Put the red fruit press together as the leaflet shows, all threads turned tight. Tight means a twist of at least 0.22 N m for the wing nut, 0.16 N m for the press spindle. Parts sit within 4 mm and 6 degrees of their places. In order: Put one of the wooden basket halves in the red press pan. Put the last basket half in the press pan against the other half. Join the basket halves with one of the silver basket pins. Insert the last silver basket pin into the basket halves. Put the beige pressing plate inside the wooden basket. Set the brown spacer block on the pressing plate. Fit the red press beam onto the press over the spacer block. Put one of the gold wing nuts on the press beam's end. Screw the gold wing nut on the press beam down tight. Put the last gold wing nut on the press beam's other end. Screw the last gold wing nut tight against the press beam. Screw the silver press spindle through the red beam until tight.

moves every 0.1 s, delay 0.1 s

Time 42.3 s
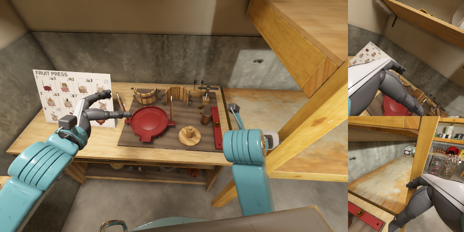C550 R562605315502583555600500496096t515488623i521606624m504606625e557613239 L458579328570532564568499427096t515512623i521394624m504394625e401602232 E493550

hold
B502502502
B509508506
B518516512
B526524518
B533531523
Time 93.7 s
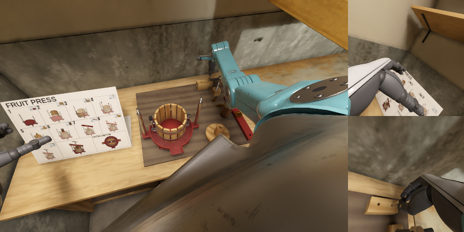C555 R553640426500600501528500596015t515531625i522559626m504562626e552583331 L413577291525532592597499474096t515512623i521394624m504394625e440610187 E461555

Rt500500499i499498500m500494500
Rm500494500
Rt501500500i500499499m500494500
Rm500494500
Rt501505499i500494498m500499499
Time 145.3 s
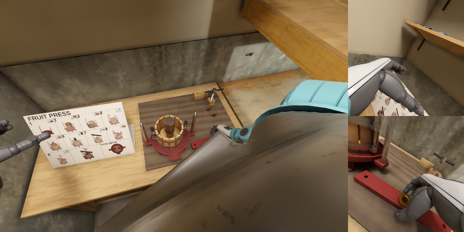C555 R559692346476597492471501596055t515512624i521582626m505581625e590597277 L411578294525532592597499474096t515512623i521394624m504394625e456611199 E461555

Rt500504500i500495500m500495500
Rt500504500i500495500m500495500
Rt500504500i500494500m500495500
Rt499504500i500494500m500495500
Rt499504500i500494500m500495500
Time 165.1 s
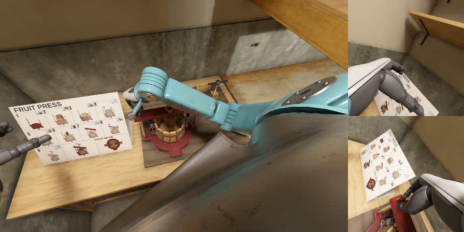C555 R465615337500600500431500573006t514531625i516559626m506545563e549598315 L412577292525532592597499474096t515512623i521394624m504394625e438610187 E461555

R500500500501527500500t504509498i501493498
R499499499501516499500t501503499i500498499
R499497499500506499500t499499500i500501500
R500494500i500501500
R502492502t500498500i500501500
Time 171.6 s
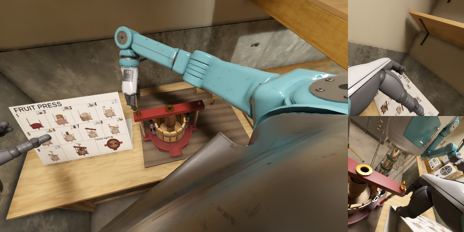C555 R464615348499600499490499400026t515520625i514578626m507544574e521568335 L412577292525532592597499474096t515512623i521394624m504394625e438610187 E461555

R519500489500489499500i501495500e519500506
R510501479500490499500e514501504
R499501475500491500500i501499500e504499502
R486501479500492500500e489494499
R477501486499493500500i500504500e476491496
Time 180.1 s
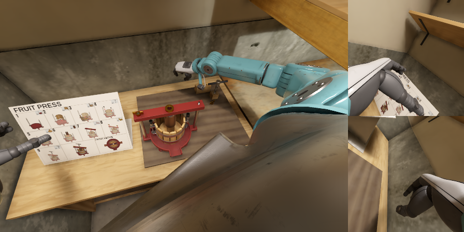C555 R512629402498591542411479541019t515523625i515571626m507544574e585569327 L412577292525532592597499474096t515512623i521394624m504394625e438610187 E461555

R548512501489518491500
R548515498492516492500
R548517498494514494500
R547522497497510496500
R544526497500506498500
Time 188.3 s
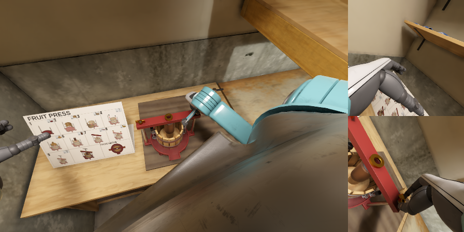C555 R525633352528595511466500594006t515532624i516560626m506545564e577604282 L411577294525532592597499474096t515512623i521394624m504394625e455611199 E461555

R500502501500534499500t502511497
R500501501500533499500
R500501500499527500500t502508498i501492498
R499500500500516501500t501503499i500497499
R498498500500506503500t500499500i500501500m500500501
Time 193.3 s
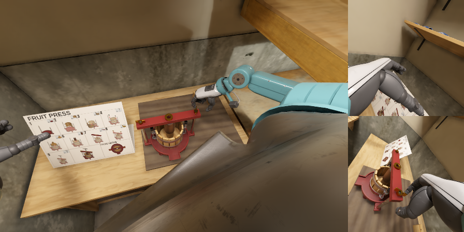C555 R531632354500600500406500534026t515519624i515577626m507544574e606571300 L411578294525532592597499474096t515512623i521394624m504394625e455611199 E461555

Ri500496499
Ri500495499
hold
hold
R504500501500497500500i500496500
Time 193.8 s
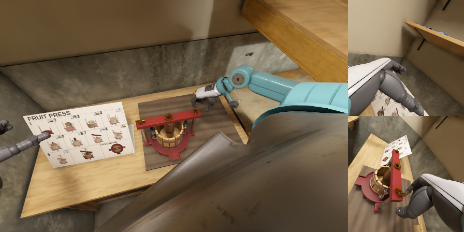C555 R531632354500600500406500534025t515519624i515575625m507544574e606571300 L411578294525532592597499474096t515512623i521394624m504394625e455611199 E461555

R509500501500494500500
R514500498500492500500i500495500
R516500492500489500500
R510501484500487500500i501495499
R501501480500486500500
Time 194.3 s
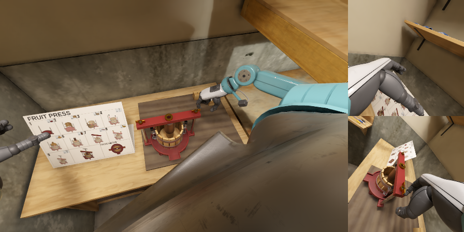C555 R537632352500600500402500520024t515519624i514573626m507544574e608569299 L411578294525532592597499474096t515512623i521394624m504394625e455611199 E461555

R489500483499485500500
R480500490499485500500i501499500e493494521
R476500504500486500500i501502500e487495530
R478501515500487500500i500504501e481501532
R488500524500488500500i500506501
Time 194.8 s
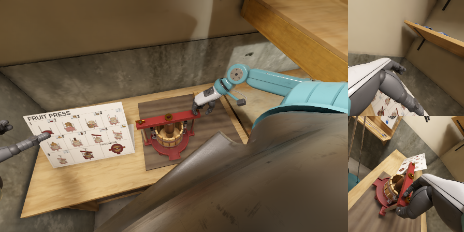C555 R529632348500600499400500494021t515519624i516568624m507544574e605567306 L411578294524532592597499474096t515512623i521394624m504394625e455611199 E461555

R499500529500488500500i499506501
R511500525500488500500i499505500
R520500516501489500500i499502500
R523500503501490500500
R521500491500490500500i499497500
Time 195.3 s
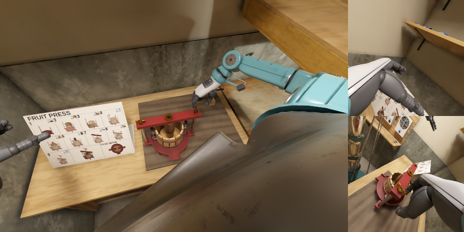C555 R533632359500600500404500472026t515520624i515578626m507544574e598569315 L411577294525532592597499474096t515512623i521394624m504394625e455611199 E461555

R511500481500491500500i500495500
R500501477500492499500
R488501480499492499500i501496500
R478501488499492500500i501499500
R475501502500494500500
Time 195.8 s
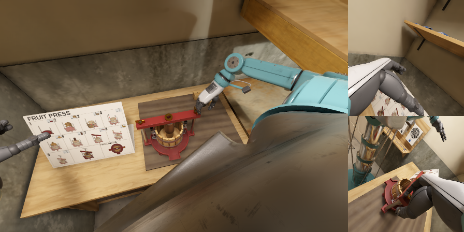C555 R533633350500600499410500457023t515519624i515571625m507543574e600567314 L411577294524532592597499474096t515512623i521394624m504394625e455611199 E461555

R478500514500495500500i500503500
R487500522500496500500i500504500
R498500526501497500500
R512500522501498500500i500502500
R522500513500499500500
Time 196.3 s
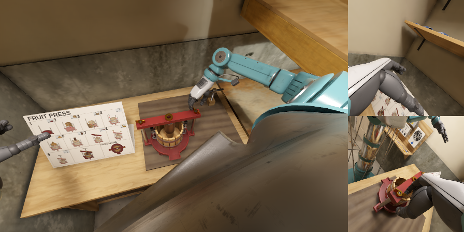C555 R527633359500600500414500450025t515519624i516576625m507544574e590573320 L411577294525532592597499474096t515512623i521394624m504394625e455611199 E461555

R525500499i499498500
R521500487i500496500
R511500479i500495500
R500501475i501495500
R487501479
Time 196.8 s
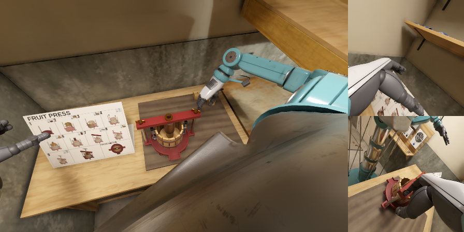C555 R536633355500600500414500449024t515519624i514573625m507544574e596568317 L411577294525532592597499474096t515512623i521394624m504394625e455611199 E461555

R478501487
R477501499
R481500509i500504500
R489500511i500505500
R496500509i499505500
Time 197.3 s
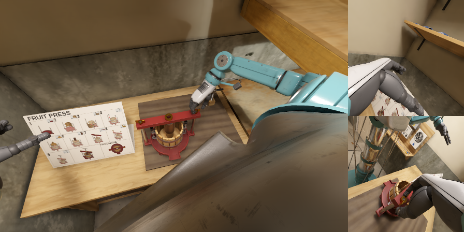C555 R527633353501600499414500449023t515519624i516571625m507544574e594571318 L411577294524532592597499474096t515512623i521394624m504394625e455611199 E461555

R500500505i499503500
Ri499502500
hold
Ri499500500
Rt500503500i499501500
R499500501500501500500t501505500
R499500500500502500500t500505500
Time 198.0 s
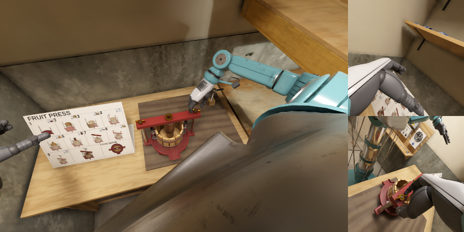C555 R526633354500600499414500449024t515521624i515577625m507544574e592572319 L411577294525532592597499474096t515512623i521394624m504394625e455611199 E461555

R499500499500503500500t500505500
R499501498500504500500t500504500
R498501497500506500500t500504500
R497500496500507500500t500499500i501499500e507494497
R498500496500508500500t500503499i501495500m500500499
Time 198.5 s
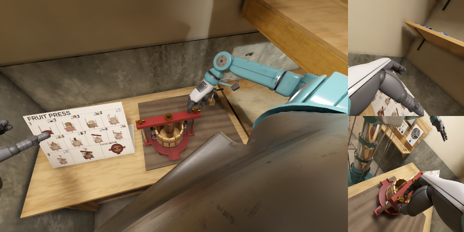C555 R525633353500600500410500456018t515528624i514577625m507544574e593572318 L411577294525532592597499474096t515512623i521394624m504394625e455611199 E461555

R498501496500510500500t500507498i501490499m500500497
R499501498500514500500t500503500i500496500m500500501
R499500499500518500500i500496500m500500501
R499500499500524500500i499497501
R500500499500530500500t501500500i500498500
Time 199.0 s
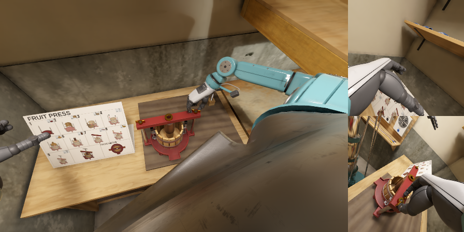C555 R525633352501600500402501481012t514530624i515570625m507543574e598569315 L411578294525532592597499474096t515512623i521394624m504394625e455611199 E461555

R501500499500532501500t502505499i501495499m500500498
R500501499500532501500t502509497i501492497m500500497e512500482
R500501499500533500500i501492498m500500497
R499500499500533500500t503509498i500492499m500500497
R499500500500533500500i500494499m500500497e496534469
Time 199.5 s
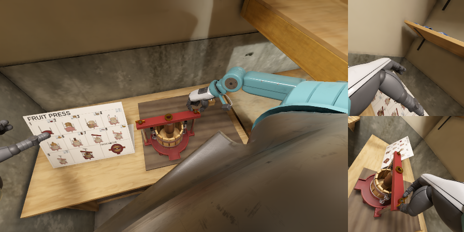C555 R525634352500600499408500539008t512532623i516565624m507544571e605567307 L411578294525532592597499474096t515512623i521394624m504394625e455611199 E461555

R499499501500533500500m500500497
R500500501500531500500t505509498i500493498m500500497
R500500501500528500500m500500497
R500500501500524500500
R500500501500520499500m500500497
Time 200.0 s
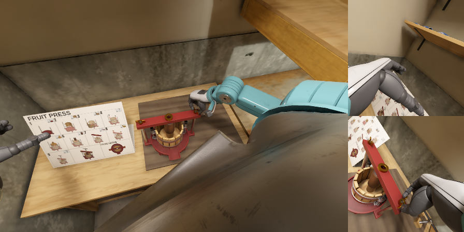C555 R525633352499600499441500581007t508532623i517564625m507544566e600584292 L411578294525532592597499474096t515512623i521394624m504394625e455611199 E461555

R501500501500514499500
R501500501500509500500
R501500501500506500500m500501499
R501500501500505499500
R501500501500505499500
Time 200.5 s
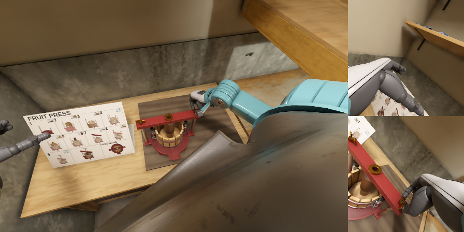C555 R524633352499600499457500590007t506532623i517564625m507544563e595591287 L411578294525532592597499474096t515512623i521394624m504394625e455611199 E461555

R502500501500505499500
R502500500
hold
hold
R501500500500500500500
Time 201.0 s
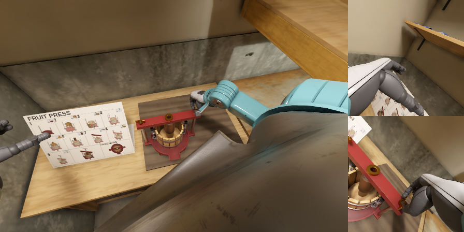C555 R524633352499600499461500592006t505534622i517564625m507545563e593593286 L411578294525532592597499474096t515512623i521394624m504394625e455611199 E461555

hold
hold
Rt510504500i499498499
R501500500500500499500m500500501
R501500500500498499500t509499501i499501500m500499504
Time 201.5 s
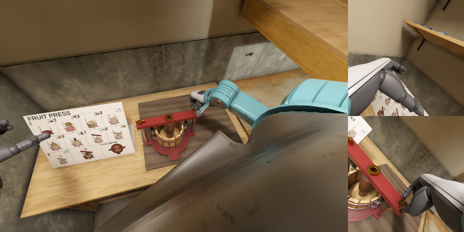C555 R524633352499600499460500592006t506534622i517564624m507545563e594592287 L411578294525532592597499474096t515512623i521394624m504394625e455611199 E461555

R501499500501494499500t508493502i498504501m500500507
R501499500501488499500t507490502i498506501m499501507
R501498500500484499500t509490502i498506501m499500506
R500498500500483500500t509491501i498506500m500499504
R500499500500484500500t508494500i498504500m500499503
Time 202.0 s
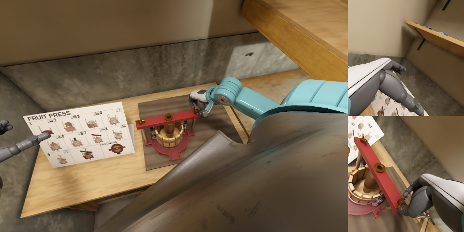C555 R525633352500600500442500582018t512524624i516570626m506544572e598587290 L411578294525532592597499474096t515512623i521394624m504394625e455611199 E461555

R500499500500488500500i499502500
R500496499500493500500t504499500i500499500
R500489499t502501500
R503481504503501501500t498498500i500503500
R510476516509505502500t496498500i500504500
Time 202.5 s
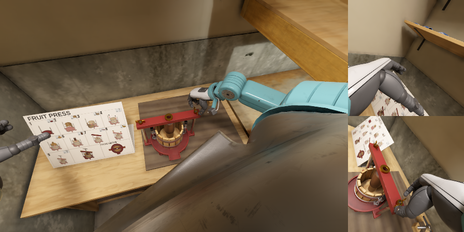C555 R525629352500600501431499572022t519520624i515571625m506543574e602580295 L411578294525532592597499474096t515512623i521394624m504394625e455611199 E461555

R517482526516507503500
R522498531523509504500
R524513534527510504500t499500500
R524520534529510504500
R524523535525511503500
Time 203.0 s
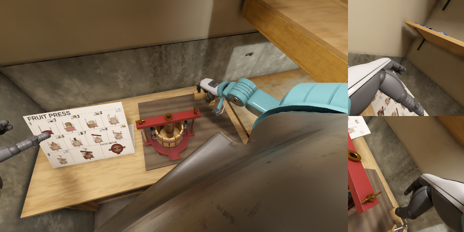C555 R535627369496593537443467575026t515518624i515575625m506544574e601586282 L411578294525532592597499474096t515512623i521394624m504394625e455611199 E461555

R525523539516512503500
R525520543504512503500
R526516546490511502500
R526511548479511502500
R525507547473510503500
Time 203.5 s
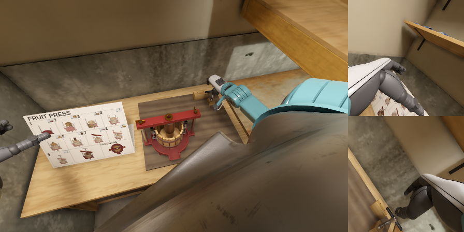C555 R549637391502589545461459582026t515518624i515575625m506544574e590596282 L411577294525532592597499474096t515512623i521394624m504394625e455611199 E461555

R524506544472510503500
R524508542476509502500
R523510538481508502500
R517513526488506502500
R509513514494503501500
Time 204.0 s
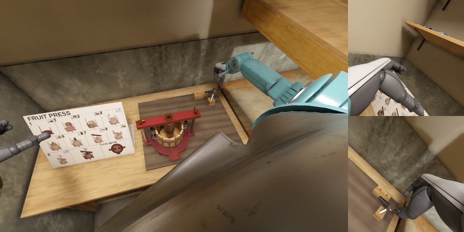C555 R562642412501600503477497597026t515518624i515575625m506544574e587580317 L411578294524532592597499474096t515512623i521394624m504394625e455611199 E461555

R503510505
hold
hold
hold
R500502500 L500501500e490502494
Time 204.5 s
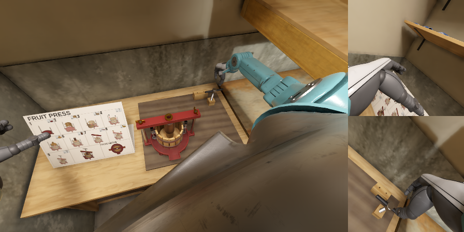C555 R563645414500600500478500598026t515518624i515575625m506544574e581580322 L411578294525532592597499474096t515512623i521394624m504394625e455611199 E461555

R500505500e498508499 L500505500e474505484
R499509500e498513498 L500509500e463507479
R499512500e498516499 L499512500e459508478
R500513500e499516499 L500514500e464508482
R500513500e500516499 L500514500e479510490
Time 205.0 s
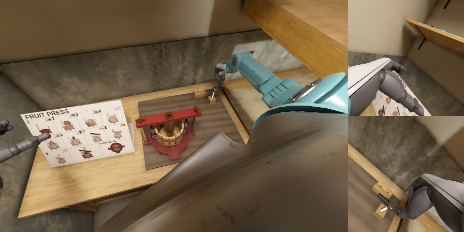C555 R563646414500600500478500598026t515518624i515575625m506544574e581580322 L411578294524532592597499474096t515512623i521394624m504394625e442610191 E461555

R500512500e499514499 L501512500e493511497
R500509500e499511499 L501508500e499509500
hold
hold
hold
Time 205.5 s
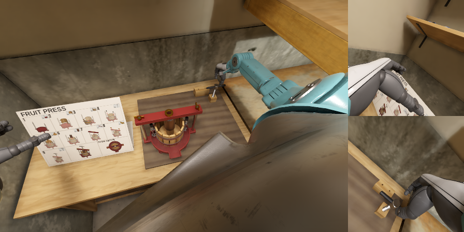C555 R563645413500600500478500598026t515518624i515575625m506544574e580582321 L412577293524532592597499474096t515512623i521394624m504394625e437610188 E461555

L500501500
hold
R500501500
R500504500
R499508500
R499513500
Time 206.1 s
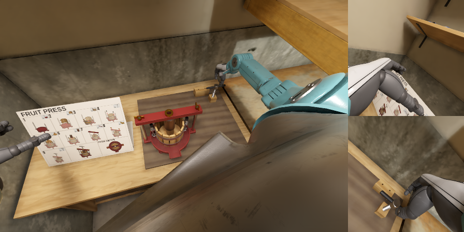C555 R563646413500600500478500598026t515518624i515575625m506544574e580582321 L412578293525532592597499474096t515512623i521394624m504394625e437610188 E461555

R499517500
R499517500
R500514500t500502500i500498500
R501512500t500505500i500495500
R500510500t500505500i500495500
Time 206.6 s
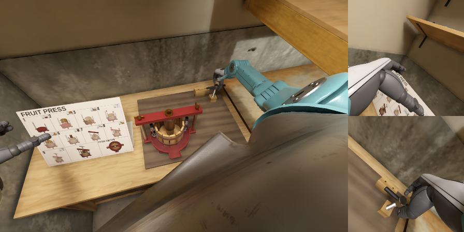C555 R563654413500600500478500598025t515519624i515574625m506544574e576584322 L412578293525532592597499474096t515512623i521394624m504394625e437610188 E461555

R500506500t500505500i500495500
Rt500504500i500495500
Rt500504500i500495500
Rt500504500i500495500
Rt500504500i500494500
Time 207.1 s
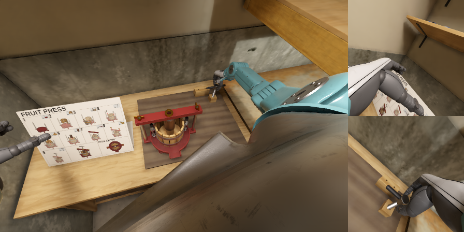C555 R563656413500600500478500598015t515526624i515567626m506543574e574584323 L412578293525532592597499474096t515512623i521394624m504394625e437610188 E461555

Rt500505500i500494500
Rt500503499i500496499
Rt501510497i502491497m500500498
R500500500t502516495i503484494m500500497
R500493500t502518495i503483494m500500497
R500485500t501519495i502482494m500500497
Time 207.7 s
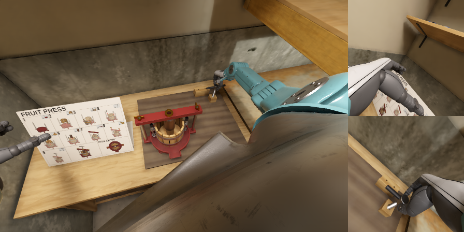C555 R563656413501600500478500598011t515528624i516564625m506544572e574584323 L412578293525532592597499474096t515512623i521394624m504394625e437610188 E461555

R500474501m500500497
R499466500m500500497
R497461497500498501500m500500497
R492460493500494501500
R481462486499488500500i503482494m500500497
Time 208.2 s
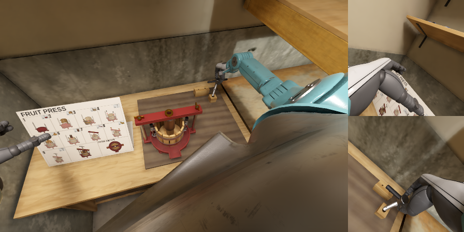C555 R562643413500600500477500597010t515529624i515564625m506544568e582581320 L412578293525532592597499474096t515512623i521394624m504394625e437610188 E461555

R471464480499484500500
R466468475500481500500m500500497
R463471472500479500500
R462474471499478501500
R462475471499477501500m500501498
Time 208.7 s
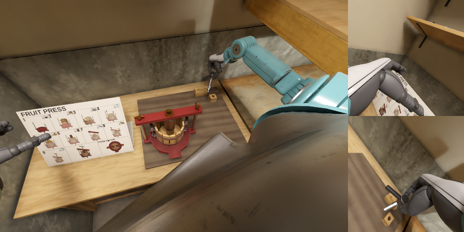C555 R548625402501600500450500586010t515529624i515564625m506544564e591576317 L412578293525532592597499474096t515512623i521394624m504394625e437610188 E461555

R462476470499476501500
R463476469499475500500
R464476467500474500500
R465475466500474501500
R466475465499474501500
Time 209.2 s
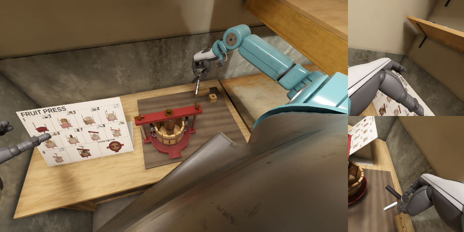C555 R528612385501600500417501556011t515529624i515564625m506545562e593572318 L412578293525532592597499474096t515512623i521394624m504394625e437610188 E461555

R467475465499474501500
R468475464499475501500
R469476463499476501500
R470476461500478501500
R470477460500479501500
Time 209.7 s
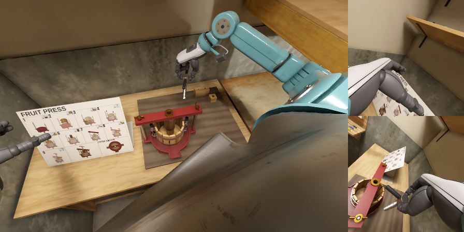C555 R510599366501600500401501513011t515529624i515564625m506545562e589569324 L412578293524532592597499474096t515512623i521394624m504394625e437610188 E461555

R471481461499481500500
R472487463499483500500
R479497472500488501500
R487506483500493501500
R495507492499497500500
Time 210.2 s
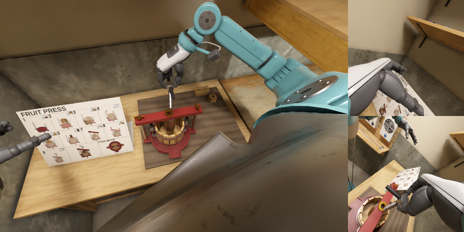C555 R496592346501600500402501481011t515529624i515564625m506545562e580571329 L412578293524532592597499474096t515512623i521394624m504394625e437610188 E461555

R499503498499499500500
hold
hold
R500502500
R500505499501500501500
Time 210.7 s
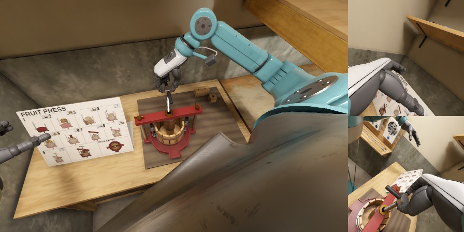C555 R495594344500600499402500478011t515529624i515564625m506545562e579572329 L412578293525532592597499474096t515512623i521394624m504394625e437610188 E461555

R500507499
R501507500
R500507500
R500506500
R500504500
